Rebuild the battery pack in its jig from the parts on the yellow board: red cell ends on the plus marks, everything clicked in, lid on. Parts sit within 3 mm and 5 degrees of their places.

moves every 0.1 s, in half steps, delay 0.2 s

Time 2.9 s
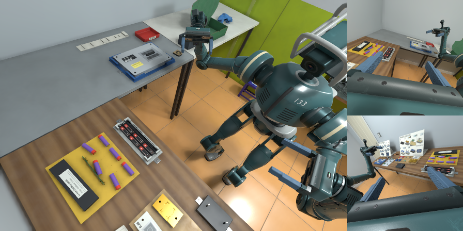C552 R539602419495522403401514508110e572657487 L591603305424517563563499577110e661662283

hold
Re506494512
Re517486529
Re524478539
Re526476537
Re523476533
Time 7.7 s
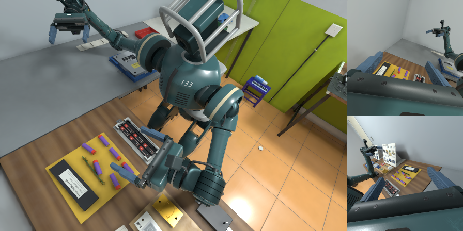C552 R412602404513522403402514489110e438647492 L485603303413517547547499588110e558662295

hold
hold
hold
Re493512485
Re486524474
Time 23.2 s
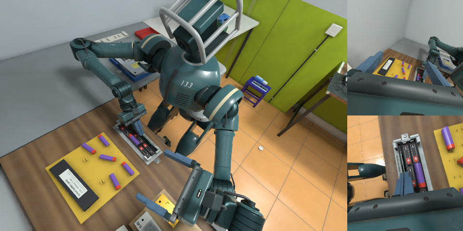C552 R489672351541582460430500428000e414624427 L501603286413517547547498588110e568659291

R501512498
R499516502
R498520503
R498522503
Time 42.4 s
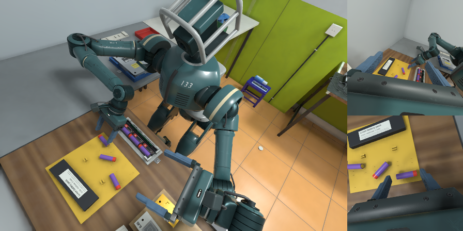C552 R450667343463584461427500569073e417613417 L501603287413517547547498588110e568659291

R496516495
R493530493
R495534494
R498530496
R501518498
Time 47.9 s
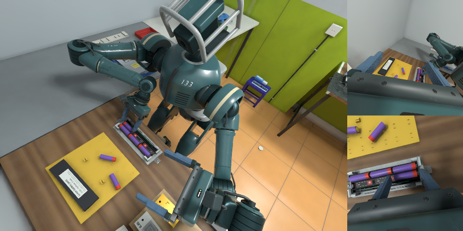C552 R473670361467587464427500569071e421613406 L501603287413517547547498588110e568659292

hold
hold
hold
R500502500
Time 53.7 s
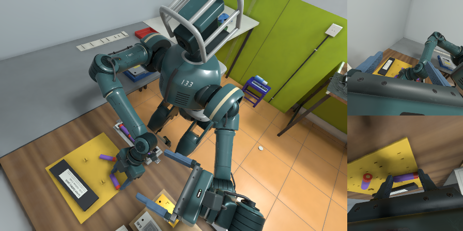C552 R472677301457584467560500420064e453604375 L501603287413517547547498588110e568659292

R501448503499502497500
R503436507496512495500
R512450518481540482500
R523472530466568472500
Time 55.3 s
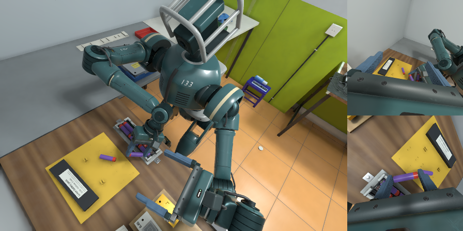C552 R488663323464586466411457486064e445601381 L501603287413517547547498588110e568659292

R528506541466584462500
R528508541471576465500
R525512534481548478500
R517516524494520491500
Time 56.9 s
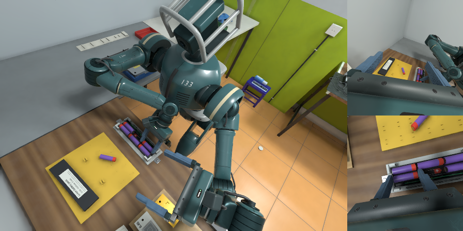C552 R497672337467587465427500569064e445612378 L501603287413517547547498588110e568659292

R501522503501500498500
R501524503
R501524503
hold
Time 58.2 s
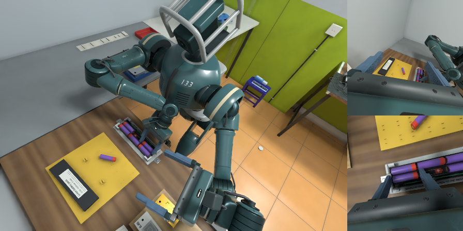C552 R497673337466587464428500569071e445612378 L501603287413517547547498588110e568659292

R489458498506476509503
R482452498515454517500
R473466494522430527500
R468486490525414534500e476464532
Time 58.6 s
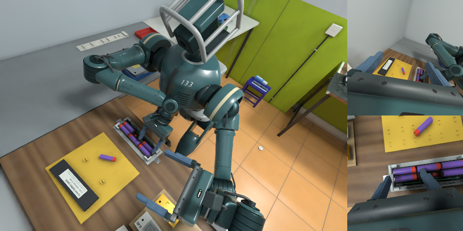C552 R496667336466586462420495560074e444609379 L501603286413517547547498588110e568659292

R465498491527408538500e472468534
R465500491526406540500e473472535
R465500491526404540500
R465502491525404541500
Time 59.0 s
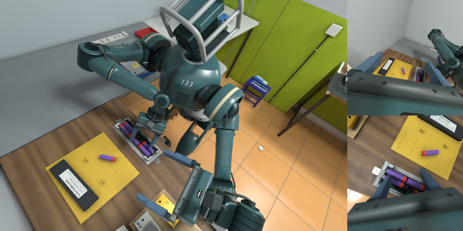C552 R489663335470586458406467500074e439601386 L501603287413517547547498588110e568659292

R464500492522406542500
R465500491521406544500
R465500491521406544500
R467500492520406545500e484476538
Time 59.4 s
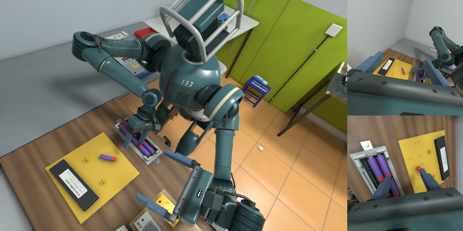C552 R482663333475585454442449437074e434597394 L501603287413517547547498588110e568659292

R465500491517406546500e483476539
R465500491517404546500e487478537
R464500492516406547500
R465500491515406549500
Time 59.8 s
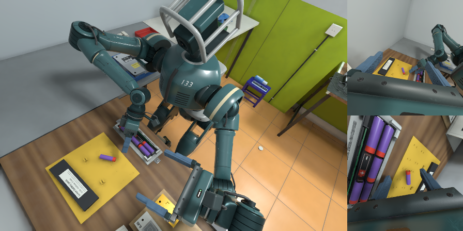C552 R475664331481584450514452414074e430592402 L501603287413517547547498588110e568659292

R465502491513406548500
R464504490510408548500
R461512490509412547500e492492526
R459520489508422542500e495494518
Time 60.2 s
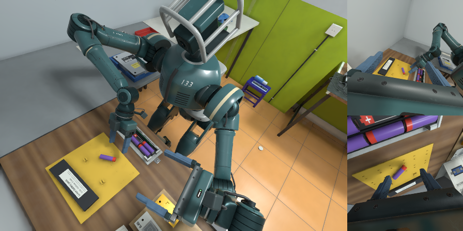C552 R467664329487584447579476443074e427589409 L501603286413517547547498588110e568659292

R467526492505452525500e490508510
R476528496e492516502
R488520499
hold
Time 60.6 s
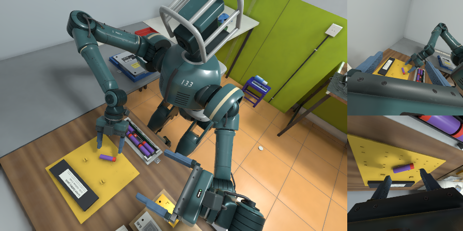C552 R459668327492584446599499484074e426589413 L501603287413517547547498588110e568659292

hold
hold
R501512491500498500500
R502526487500494500500
R501534488
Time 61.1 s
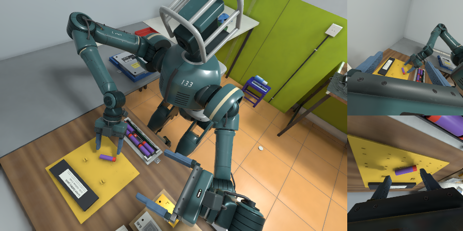C552 R458670327491584446599499484074e425591413 L501603287413517547547498588110e568659292

R499528494
R500518500
hold
hold
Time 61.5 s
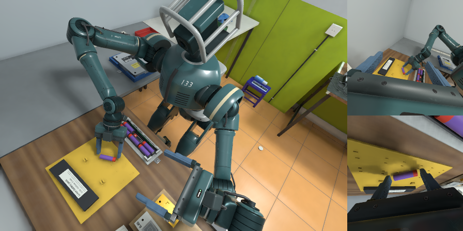C552 R459676325493584446599500486074e425594410 L501603287413517547547498588110e568659292

hold
R500500500500500500479
hold
hold
hold
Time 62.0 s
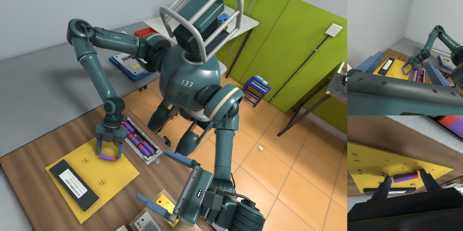C552 R459676325493584446599499486068e424595410 L501603287413517547547498588110e568659292

hold
hold
R500486500501500498500
R500472500502500497500
R502450501501504496500
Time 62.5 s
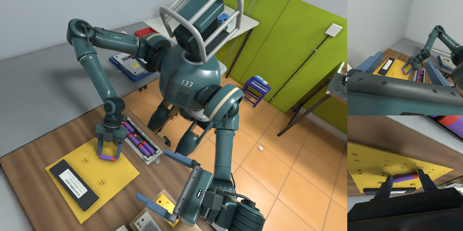C552 R459676325493584446599499486064e424595410 L501603287413517547547498588110e568659292

R503438502500514493500
R510450510498542479500
R518472517496572463500e507486500
R521488519493586457500
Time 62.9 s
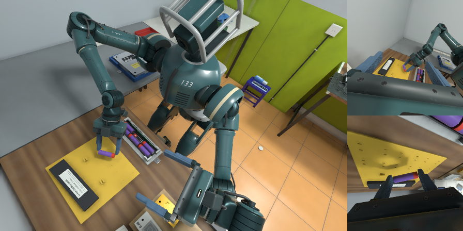C552 R459666326493584447597494478064e425590413 L501603287413517547547498588110e568659292

R524496519492588456500
R522502520492590456500
R521500519489590456500e503508485
R521500519486590457500e503506485
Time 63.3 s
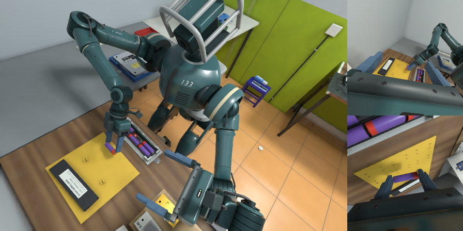C552 R464663330487585449561466428064e426589412 L501603287413517547547498588110e568659292

R522500520486590457500e504510483
R522500520486590457500e505512482
R521500519485590458500e505514479
R521500519482590459500e505514479
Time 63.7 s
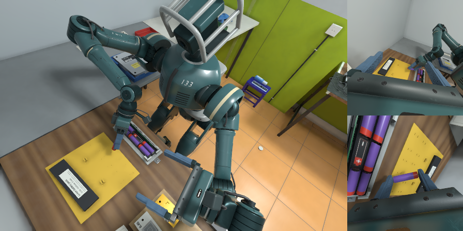C552 R468663334481585452492450414064e426591409 L501603287413517547547498588110e568659292

R522500520481590460500e509512477
R522500520481590460500e509514477
R521500519480590462500e509514477
R521502519477590463500e510516475
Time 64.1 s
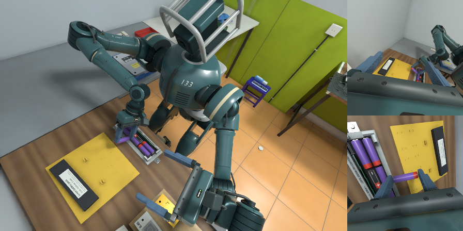C552 R473663338475586456430452447064e427594405 L501603287413517547547498588110e568659292

R522500520477590463500e510518475
R522500520476592464500e511516474
R522502520476590464500e514518473
R524506521477586467500e516514472
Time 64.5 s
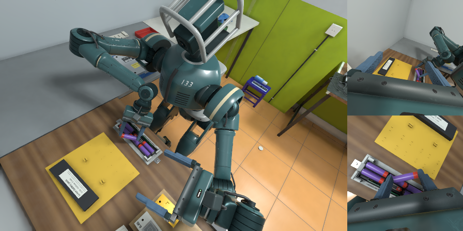C552 R478663342471587460404473511064e429597400 L501603287413517547547498588110e568659292

R526508523479578471500e516514472
R524512521485550483500e514516476
R518516517495520494500
R510512510498504499500
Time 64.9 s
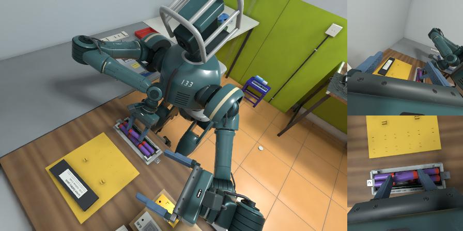C552 R483665347467587464425499566064e432601394 L501603287413517547547498588110e568659292

hold
hold
hold
R500512500500502500500
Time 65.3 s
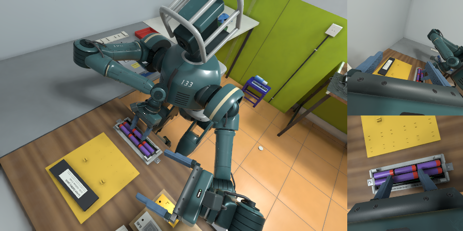C552 R485667349467587464427500569064e434602391 L501603287413517547547498588110e568659292

R500524500500504500500
R500528500
R500522500
R500512500
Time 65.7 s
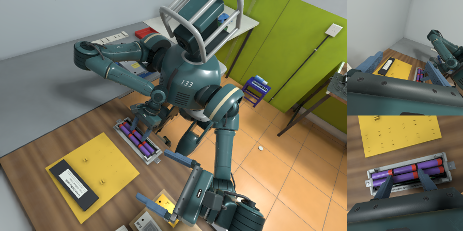C552 R485670349466587465428500570064e434604390 L501603286413517547547498588110e568659292

R502506501500500500510
R502506501500500500506
hold
hold
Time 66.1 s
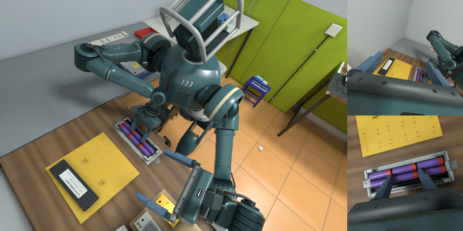C552 R485672349465587465429500570068e434605390 L501603287413517547547498588110e568659292

R498502499
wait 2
R502492501500498500500
R504486505500498500476
R504488505502498501500
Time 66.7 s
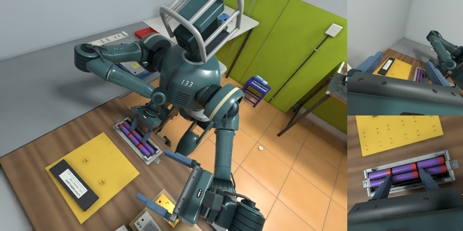C552 R485672349466587464428501570070e434606390 L501603287413517547547498588110e568659292

hold
hold
hold
hold
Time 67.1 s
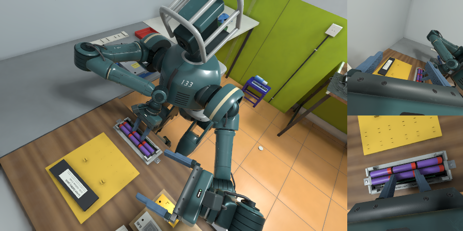C552 R486670350466587465428500569046e434604390 L501603287413517547547498588110e568659292

R500502500
R500510500
R500520500
R500524500
R497524501
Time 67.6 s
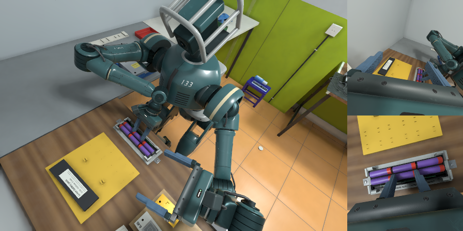C552 R486671349466587464428500569045e434605390 L501603287413517547547498588110e568659292

R496520499
R496520499
hold
hold
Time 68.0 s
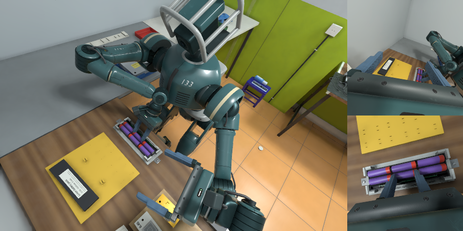C552 R486673350465586464427500569046e435606389 L502603287413517547547499588110e568659292

R496506499501500498500
R492490497500498500524
R478472480500484500500
R463460462499464502500e460472558
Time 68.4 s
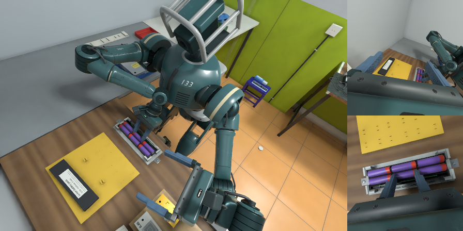C552 R486673350466587464427500569045e435606389 L502603287413517547547498588110e568659292

R444470444499446502500
R434488430499434502500
R427500423497428501500
R427502426497428501500
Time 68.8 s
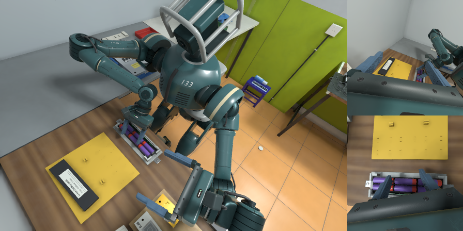C552 R477667341477586455411500545070e427603400 L502603287413517547547498588110e568659292

R431500431497432501500e477510552
R437500433497436501500e488506528
R439498434496440499500e492518512
R439500436497440498500
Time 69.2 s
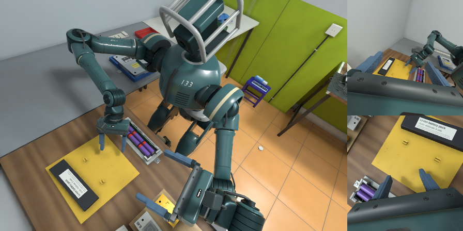C552 R461667326502585447400500496070e419607415 L501603287413517547547498588110e568659292

R441498438496440499500
R441498438496440499500e511574456
R443500439497442498500e525574435
R450506449497450498500
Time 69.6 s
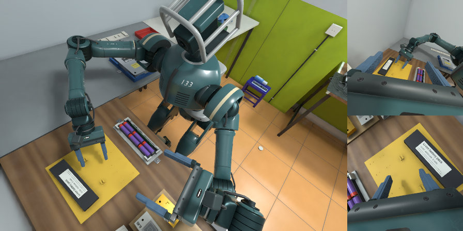C552 R448666312524584451411500455070e418613413 L501603287413517547547498588110e568659292

R460504456497460501500
R462502460497466501500
R466508465498474499500
R473516472
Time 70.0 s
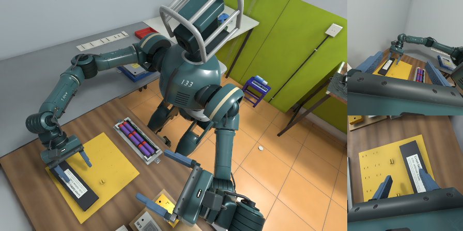C552 R438667302541582461431500428070e425624400 L501603287413517547547498588110e568659292

R481514482499496502500
hold
hold
hold
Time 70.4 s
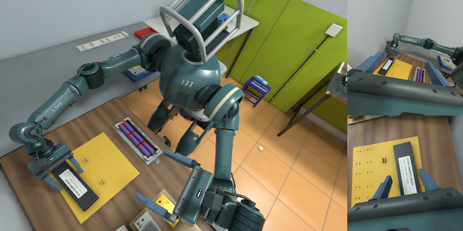C552 R433669297545582465438500421070e434625387 L501603287413517547547498588110e568659292

hold
R501508498
R502516497500502500500
R503526495
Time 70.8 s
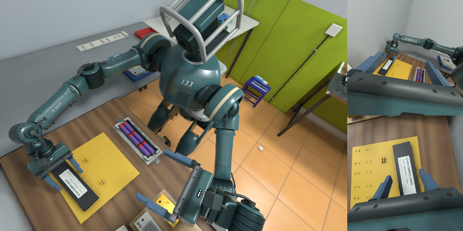C552 R433669297545582464438500422070e435625387 L501603287413517547547498588110e568659292

R505530493
R503526495
R501518498
R500510500
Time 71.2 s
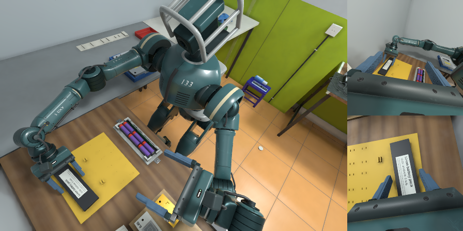C552 R434675296544582464437500422070e436627386 L501603287413517547547498588110e568659292

hold
hold
R500500500502500501476
hold
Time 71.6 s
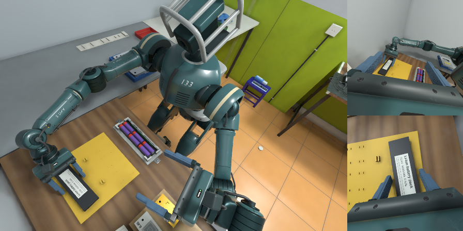C552 R434676295544582464437500422070e436628385 L501603287413517547547498588110e568659292

hold
hold
hold
hold
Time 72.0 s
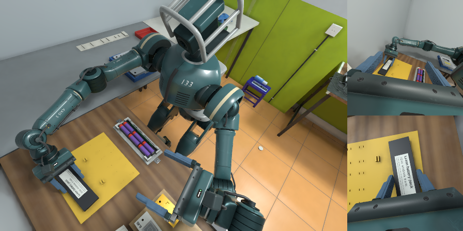C552 R434676295544583465437500422057e437628385 L501603287413517547547498588110e568659292

R499488502498500499500
R501472503
R511454512497502501500
R525448524499502502500
R540462544500502500500
R555486557501502498500
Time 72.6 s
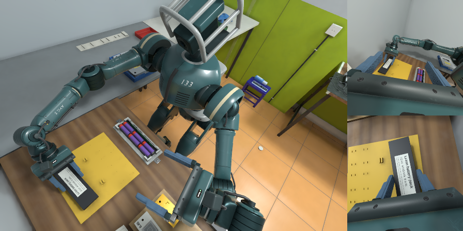C552 R435671296544582463437499422057e433626388 L501603286413517547547498588110e568659292

R565498569500504500500
R569500572500504500500
R573498574
R573498574501502498500e474486560
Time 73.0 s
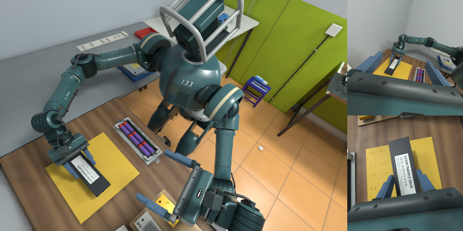C552 R446667307542582462435499424057e422625403 L501603286413517547547498588110e568659292

R570500575501504498500
R570498575501504498500
R568498571500504500500
R566500567
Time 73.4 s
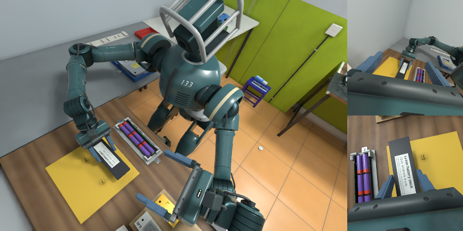C552 R461666323542582461433499426057e417623416 L501603287413517547547498588110e568659292

R553500553500502500500
R536500537
R519500518
hold
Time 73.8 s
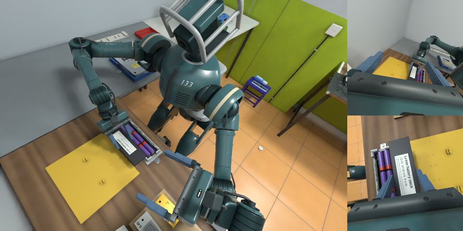C552 R475666336541582460431498428057e415621424 L501603287413517547547498588110e568659292

hold
R509500511504500498500
R520500524508500496500
R533502537
